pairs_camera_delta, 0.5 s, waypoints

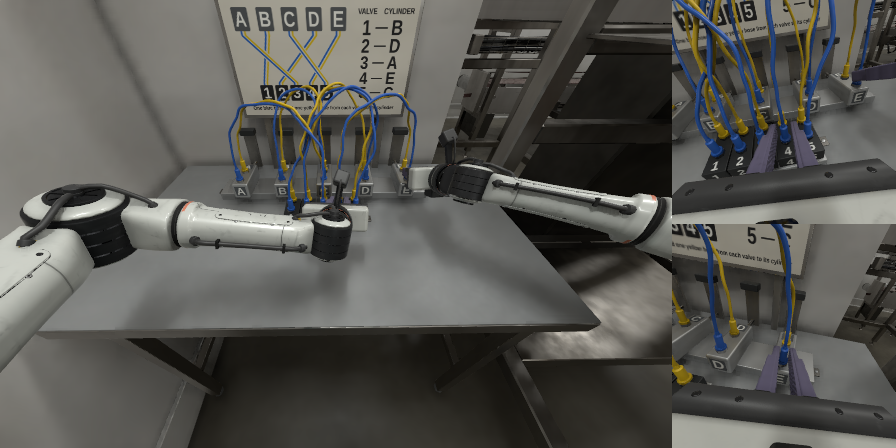R 215 -151 648, -10 -31 95, 99 -7 8, 16. L 9 -59 592, 7 -31 95, 100 4 -6, 26. Base. Head 0 43. Camera 437, 0 -73 -68

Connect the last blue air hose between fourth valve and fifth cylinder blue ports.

R: position x=+0 y=-1 z=-2 rotation rx=-0.3 ry=+0.0 rz=+0.0 grip=+11 | L: position x=+0 y=+3 z=+0 rotation rx=-0.3 ry=-0.1 rz=+0.1 grip=+2 | base forward=+0 left=+0 turn_left=+0.0
